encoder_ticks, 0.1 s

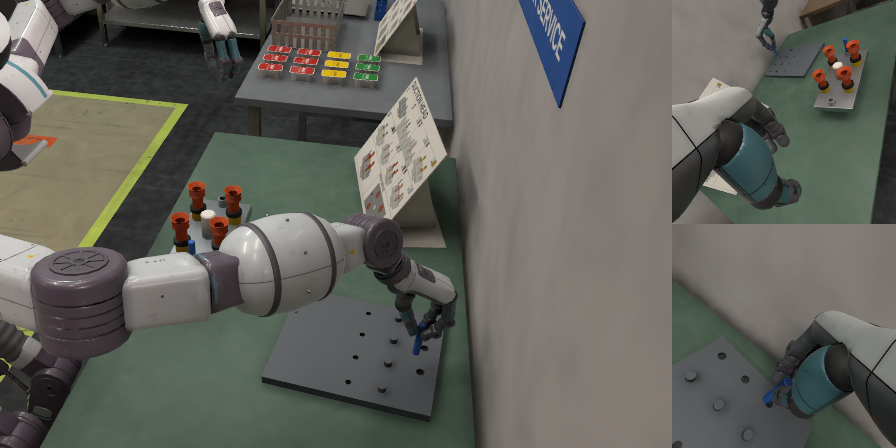R joints 131 24 -105 67 79 -52 41, 996 -68 120, 1 0 -100, 98 17 1, 1, tips 21 46 153, 33 68 155, 8 67 154. L joints 104 109 -53 110 126 -79 -39, 452 578 304, 0 0 -100, -71 71 0, 50, tips 21 -23 153, 30 -93 155, 6 -94 154. Torso joints 375. Base. Camera 888 -951 981, -6 81 -59, 99 12 6
3533,2318,850,2809,2943,1457,2512,1,21,46,153,33,68,155,8,67,154,3236,3291,1444,3299,3485,1155,1600,50,21,-23,153,30,-93,155,6,-94,154,375,0,0,2048

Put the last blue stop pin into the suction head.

3555,2296,842,2854,2924,1431,2585,0,23,60,147,32,59,152,8,60,151,3235,3291,1441,3299,3484,1157,1598,49,21,-23,153,30,-93,155,6,-94,154,377,0,0,2048
